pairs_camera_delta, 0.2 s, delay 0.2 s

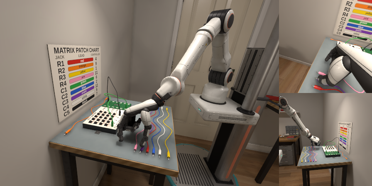R -34 201 546, -18 98 -8, -97 -16 21, 46, tips 21 20 177, 21 113 178, 8 62 105, -14 57 94, -30 55 85. Base. Camera 413, 9 -94 -34

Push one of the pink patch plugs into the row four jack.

position x=-4 y=+0 z=+0 rotation rx=-0.1 ry=-0.9 rz=-0.5 grip=+1 index index_x=+0 index_y=+0 index_z=+0 middle middle_x=+0 middle_y=+1 middle_z=+0 ring ring_x=+0 ring_y=+0 ring_z=+0 little little_x=+0 little_y=+0 little_z=+0 | base forward=+0 left=+0 turn_left=+0.0
